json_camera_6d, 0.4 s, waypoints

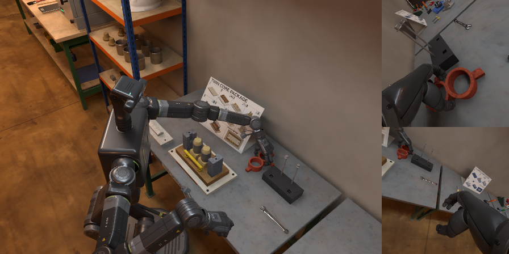R 90 374 1089, 0 72 69, 96 -21 21, 50, tips 15 14 124, 23 79 126, 6 80 126, -10 40 66, -22 39 59. L 396 183 1689, 0 72 69, -58 -56 59, 65, tips 15 -7 124, 23 -87 125, 6 -87 125, -10 -40 66, -21 -39 60. Base. Camera 2185, 0 -72 -69
{"right": {"position": [0.090, 0.374, 1.089], "rotation": [-0.294, -0.659, 0.692, 0.956, -0.206, 0.210], "gripper": 0.050, "thumb": [0.015, 0.014, 0.124], "index": [0.023, 0.079, 0.126], "middle": [0.006, 0.080, 0.126], "ring": [-0.010, 0.040, 0.066], "little": [-0.022, 0.039, 0.059]}, "left": {"position": [0.396, 0.183, 1.689], "rotation": [-0.812, 0.403, -0.421, -0.583, -0.562, 0.587], "gripper": 0.065, "thumb": [0.015, -0.007, 0.124], "index": [0.023, -0.087, 0.125], "middle": [0.006, -0.087, 0.125], "ring": [-0.010, -0.040, 0.066], "little": [-0.021, -0.039, 0.060]}, "base": [0.000, 0.000, 0.000]}

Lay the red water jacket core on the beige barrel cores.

{"right": {"position": [0.090, 0.374, 1.088], "rotation": [-0.294, -0.659, 0.692, 0.956, -0.206, 0.210], "gripper": 0.050, "thumb": [0.015, 0.014, 0.125], "index": [0.023, 0.079, 0.126], "middle": [0.006, 0.080, 0.126], "ring": [-0.010, 0.040, 0.065], "little": [-0.021, 0.040, 0.060]}, "left": {"position": [0.395, 0.182, 1.690], "rotation": [-0.812, 0.404, -0.421, -0.584, -0.562, 0.586], "gripper": 0.054, "thumb": [0.015, -0.012, 0.124], "index": [0.023, -0.081, 0.125], "middle": [0.006, -0.080, 0.125], "ring": [-0.011, -0.040, 0.066], "little": [-0.021, -0.039, 0.060]}, "base": [0.000, 0.000, 0.000]}
